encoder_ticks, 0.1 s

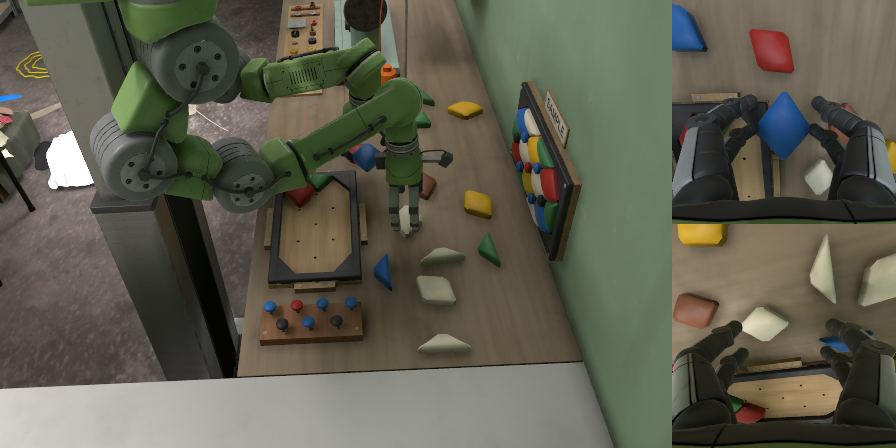R joints -29 -41 84 59 140 118 -92, 397 -24 870, 8 5 -100, -16 -98 -6, 92, tips 18 -54 147, 18 54 146, -18 53 147, -18 -53 147. L joints -18 -50 63 94 109 143 -45, 323 180 870, 2 24 -97, 100 -4 1, 60, tips 18 38 147, 18 -38 147, -18 -39 147, -18 39 147. Torso joints 734. Base. Camera 301 -971 1704, -4 73 -68, 100 0 -6
1722,1582,3001,2718,3644,3393,1004,92,18,-54,147,18,54,146,-18,53,147,-18,-53,147,1840,1485,2769,3114,3293,3671,1541,60,18,38,147,18,-38,147,-18,-39,147,-18,39,147,734,0,0,2048

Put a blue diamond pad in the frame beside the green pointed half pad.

1722,1582,3001,2718,3644,3393,1004,92,18,-54,147,18,54,146,-18,54,147,-18,-54,147,1718,1415,2738,3196,3277,3715,1652,60,18,38,147,18,-38,147,-18,-36,146,-18,35,146,734,0,0,2048
